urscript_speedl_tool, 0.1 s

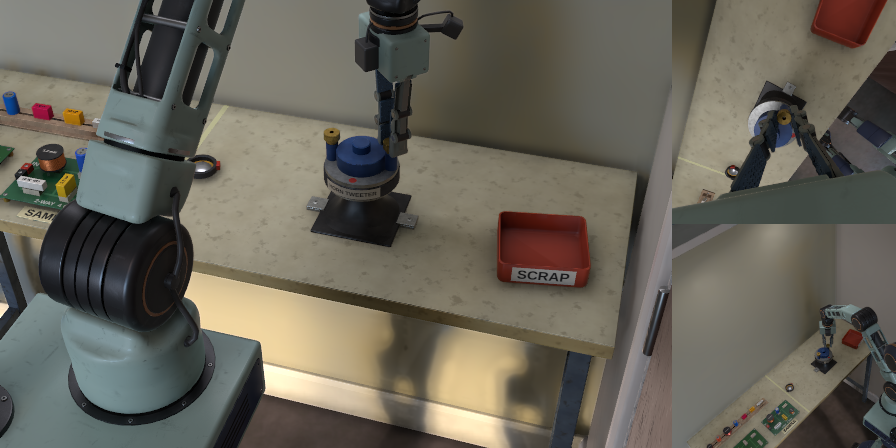R 62 788 1127, 1 100 1, 43 0 -90, 23. Base. Camera 944, -2 64 76, 100 2 0

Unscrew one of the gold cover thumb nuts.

speedl(in_tool([0.000, 0.000, 0.000, 0.02, -0.01, -2.25]), a=5)
rq_move(228)
set_base([0.000, 0.000, 0.00])
